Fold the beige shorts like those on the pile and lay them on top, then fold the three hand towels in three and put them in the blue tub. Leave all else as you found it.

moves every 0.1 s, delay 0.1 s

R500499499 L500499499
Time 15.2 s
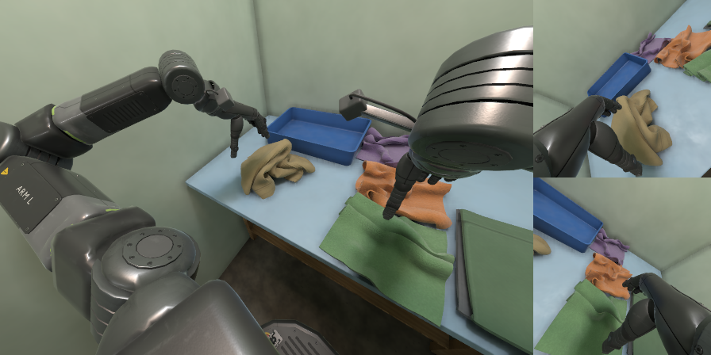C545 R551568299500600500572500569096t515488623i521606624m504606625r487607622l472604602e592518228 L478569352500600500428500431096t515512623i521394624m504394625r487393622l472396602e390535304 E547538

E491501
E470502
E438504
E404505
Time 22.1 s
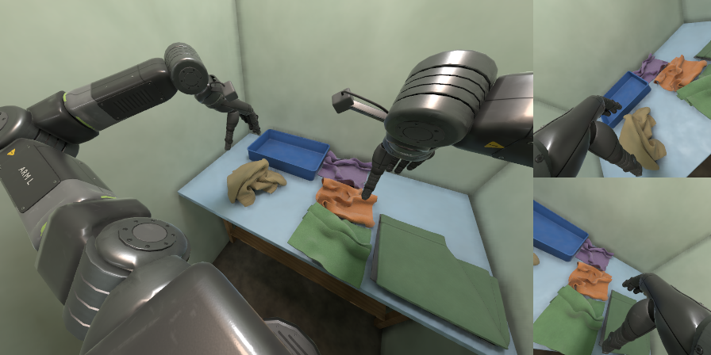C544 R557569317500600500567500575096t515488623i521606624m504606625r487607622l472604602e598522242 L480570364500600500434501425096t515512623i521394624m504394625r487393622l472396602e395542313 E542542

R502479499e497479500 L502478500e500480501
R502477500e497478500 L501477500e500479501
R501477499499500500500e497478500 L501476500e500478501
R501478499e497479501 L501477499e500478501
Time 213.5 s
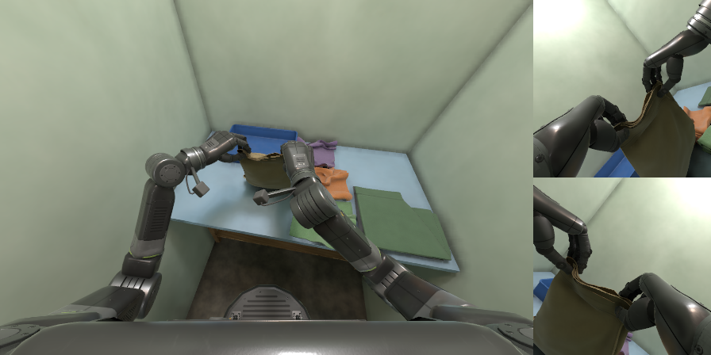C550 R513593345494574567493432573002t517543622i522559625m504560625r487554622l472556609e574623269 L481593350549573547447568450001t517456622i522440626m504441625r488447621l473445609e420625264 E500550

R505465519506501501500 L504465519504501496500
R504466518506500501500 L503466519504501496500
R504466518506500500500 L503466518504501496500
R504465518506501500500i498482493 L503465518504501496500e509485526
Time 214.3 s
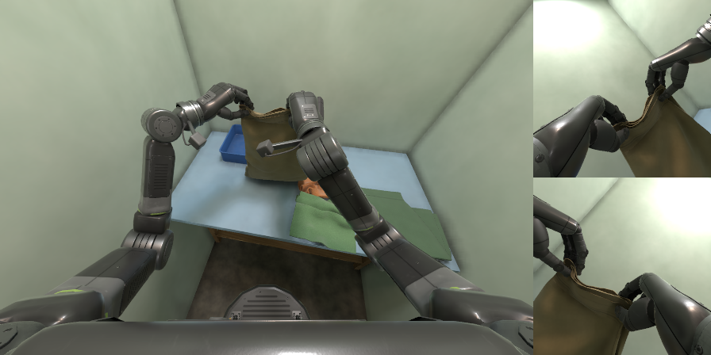C550 R516566360495563577496422563002t517543622i522559625m504560626r487554622l472556609e570612287 L484566366558563552453578458001t517456622i522439626m504441625r488447621l473445609e426613285 E500550

R503464514505501500500 L503464515504501496500e493475521
R503463514506501500500t503525487m501489495r500499500 L502464514504500496500
R503463513506501500500t503526487 L502464514504501496500
R503463513506501501500e502475519 L503463513504501496500
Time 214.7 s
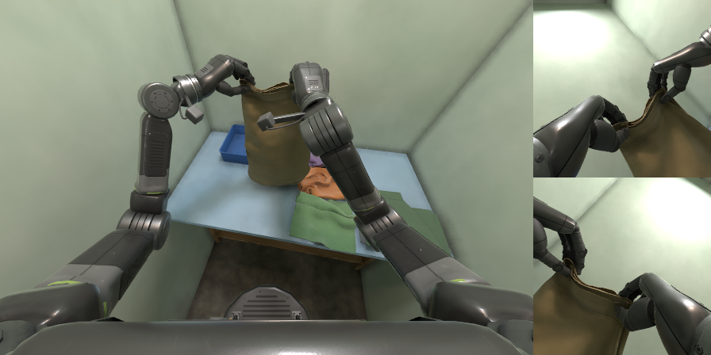C550 R517552367496558581497418558002t516543622i522559625m504560626r487554622l473555609e569604295 L485552372561558554456582462001t517456622i522439626m504441625r488447621l473445609e425604293 E500550

R503462513506501501500i498481493e509469520 L503462514504501496500
R504463513505501500500r500499500e507470517 L503463513503501496500e496473517
R503466511505501500500m500488495l500499500e500476513 L502465511503501496500e494473514
R502470508505501500500t502526487i496481492 L500470509503500497500
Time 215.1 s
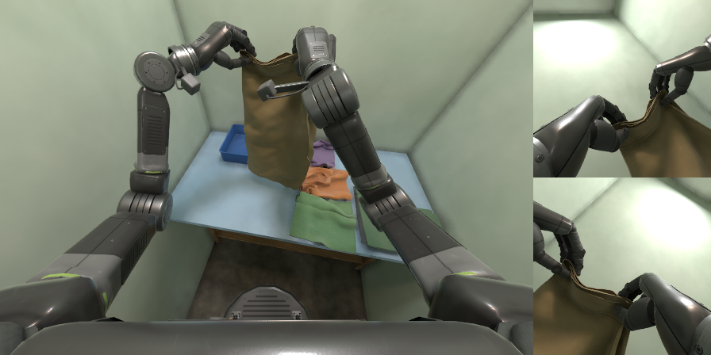C550 R518538373497552585498414552001t517543622i524559626m504560626r487553622l473555609e570592302 L487538378565552555460586467001t517456622i522439626m504441625r488447621l473445609e426594301 E500550

R501477505504500500500r500499500 L501477506503500497500
R501483503503500500500 L501483504502500498500
R501490501t503527486 L501491501
Ri499480491 L501495499
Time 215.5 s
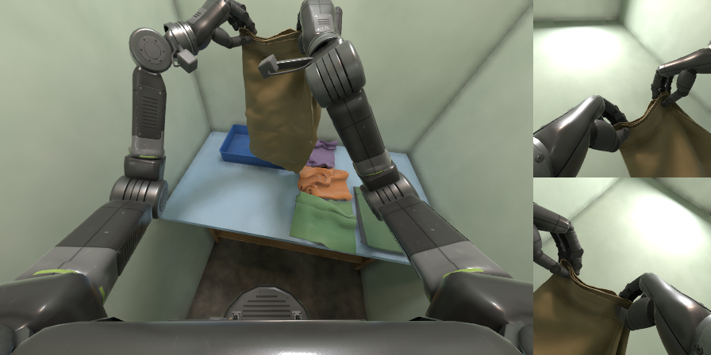C550 R519528376497548588498412548001t515543622i521559626m503560626r487552622l473554609e570587305 L487529382568548556463588470001t517456622i522439626m504441625r488447621l473445609e426587304 E500550

hold
hold
hold
hold
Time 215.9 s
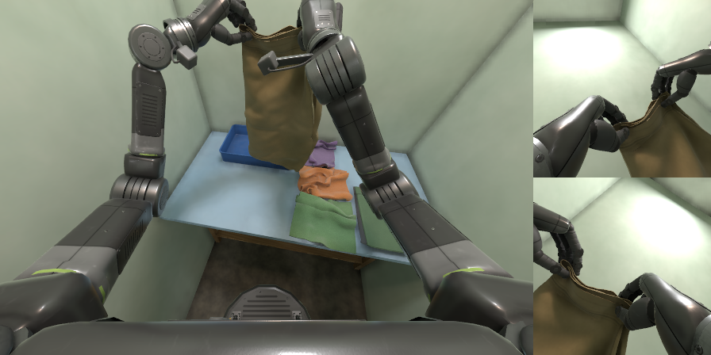C550 R519528376497547588498412547001t515543622i521559626m503560627r487552622l473554609e569587306 L487528382568547556464588470001t517456622i522439626m504441625r488447621l473445609e426587304 E500550

hold
R501498497 L500498497
hold
R501497497 L500498497
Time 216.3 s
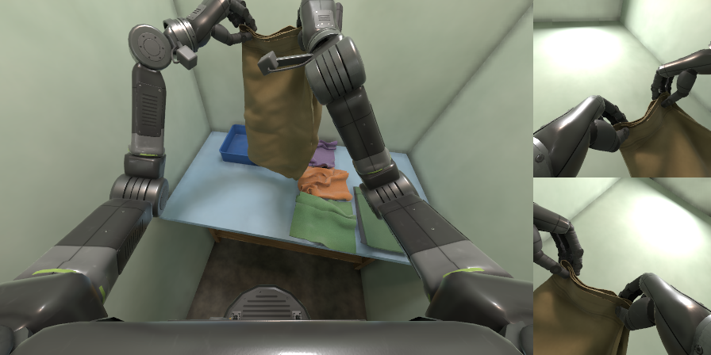C550 R519528376497547588498412547001t515543622i521559626m503560627r487552622l473554609e569587306 L487528382568547556464588470001t517456622i522439626m504441625r488447621l473445609e426587304 E500550

hold
L500499498
hold
hold
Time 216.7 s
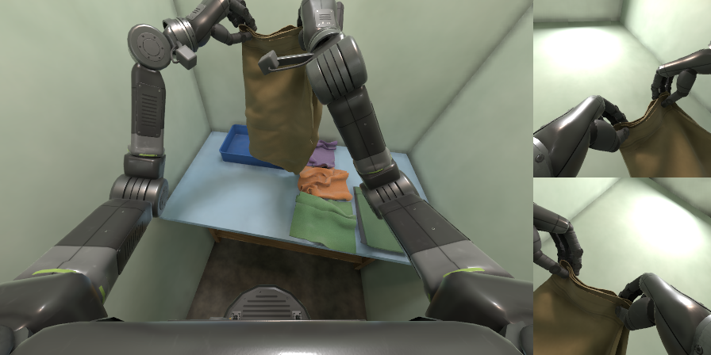C550 R519527376497547588498412547001t515543622i521559626m503560627r487552622l473554609e569586306 L487527381568547556464588470001t517456622i522439626m504441625r488447621l473445609e426587304 E500550

hold
hold
hold
hold
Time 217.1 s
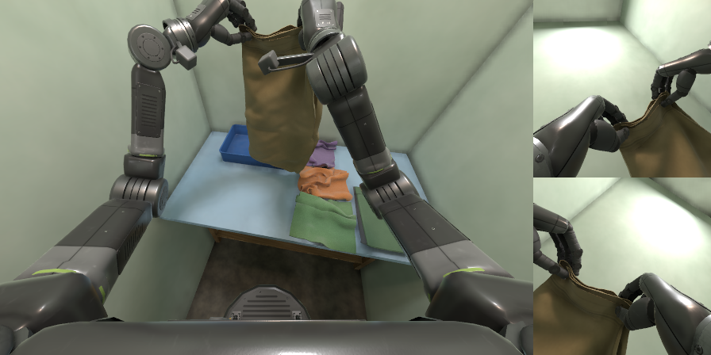C550 R519527376497547588498412547001t515543622i521559626m503560627r487552622l473554609e569586306 L487528381568547556464588470000t517456622i522439626m504441625r488447621l473445609e426587304 E500550

hold
hold
hold
hold
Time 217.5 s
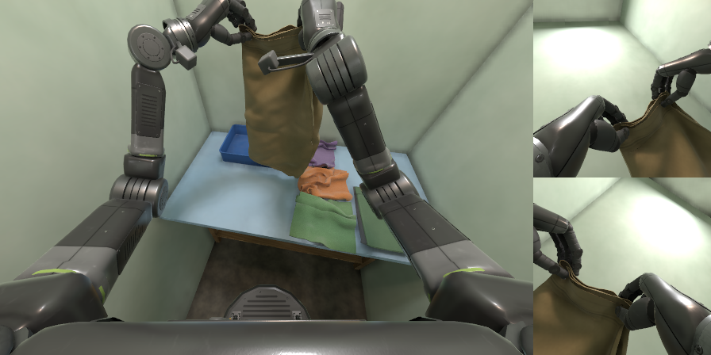C550 R519527376497547588498412547001t515543622i521559626m503560627r487552622l473554609e569586306 L487528381568547556464588470000t517456622i522439626m504441625r488447621l473445609e426587304 E500550

hold
hold
hold
hold
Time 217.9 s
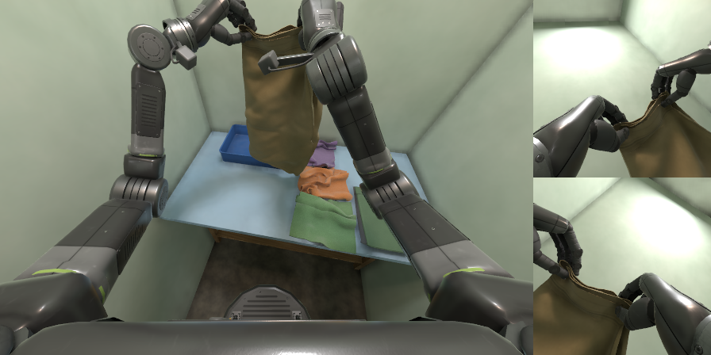C550 R519527376497547588498412547001t515543622i521559626m503560627r487552622l473554609e569586306 L487528381568547556464588470000t517456622i522439626m504441625r488447621l473445609e426587304 E500550

hold
hold
hold
hold
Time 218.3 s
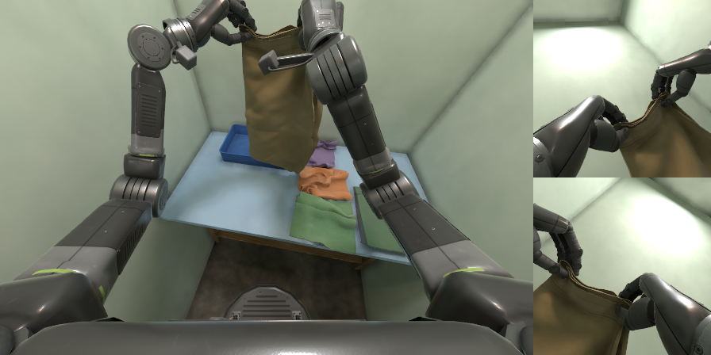C550 R519527376497547588498412547001t515543622i521559626m503560627r487552622l473554609e569586306 L487528381568547556464588470000t517456622i522439626m504441625r488447621l473445609e426587304 E500550

Re494504499
Re480513497
Re467520495
Re460521493
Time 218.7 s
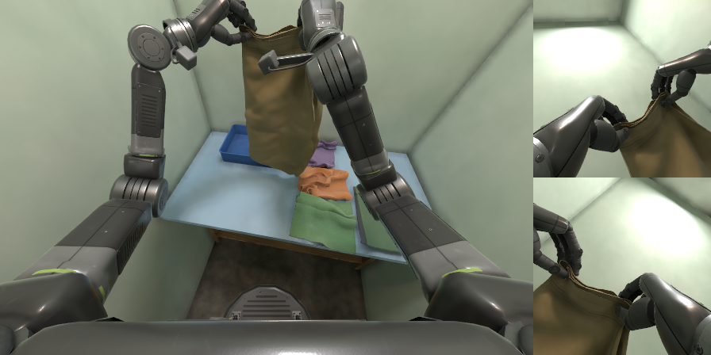C550 R519527376497547588498412547001t515543622i521559626m503560627r487552622l473554609e566588305 L487528381568547556464588470000t517456622i522439626m504441625r488447621l473445609e426587304 E500550

Re458518491
Re457515490
Re456513489
Re462509489
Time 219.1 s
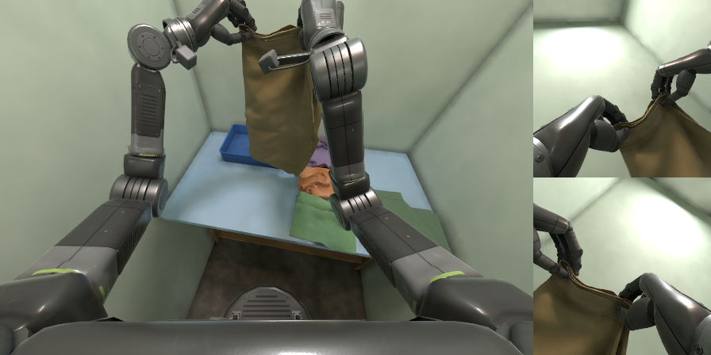C550 R519527376497547588498412547001t515543622i521559626m503560627r487552622l473554609e550596302 L487527381568547556464588470000t517456622i522439626m504441625r488447621l473445609e426587304 E500550

hold
R501499498
hold
hold
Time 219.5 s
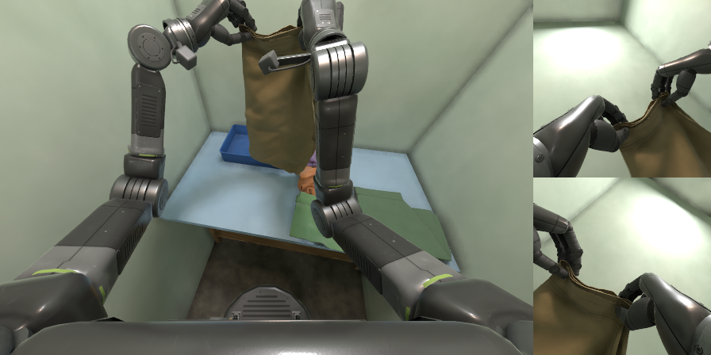C550 R519527376497547588498412547001t515543622i521559626m503560627r487552622l473554609e541598299 L487528381568547556464588470000t517456622i522439626m504441625r488447621l473445609e427587304 E500550

R501498499
hold
hold
B500499497
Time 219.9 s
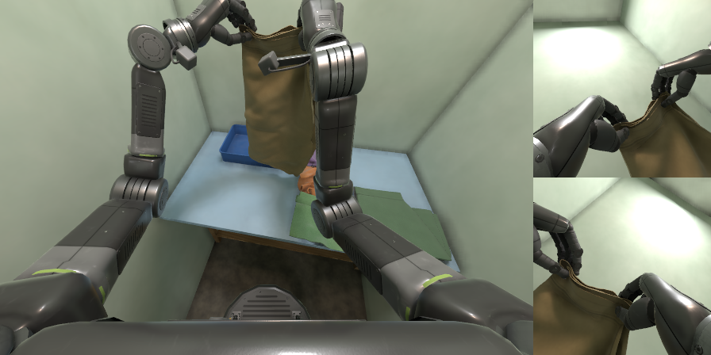C550 R519527376497547588498412547001t515543622i521559626m503560627r487552622l473554609e541598299 L487528381568547556464588470000t517456622i522439626m504441625r488447621l473445609e426587304 E500550

B500493487
B499485471
B497477455
B496470441
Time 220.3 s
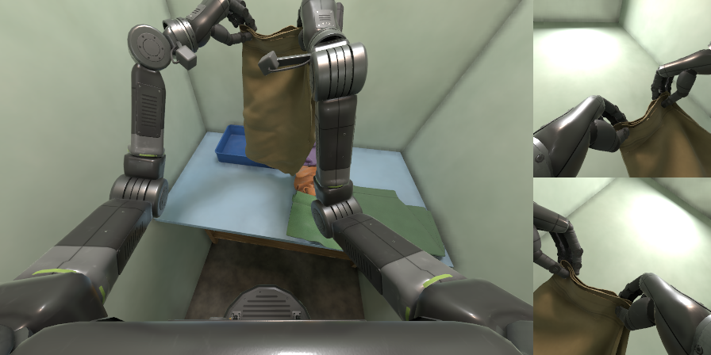C550 R519527376498547588498412547001t515543622i521559626m503560627r487552622l473554609e543598299 L487528381568547557464588470000t517456622i522439626m504441625r488447621l473445609e429587304 E500550

B496466433
B496465430
B496466432
B496469439
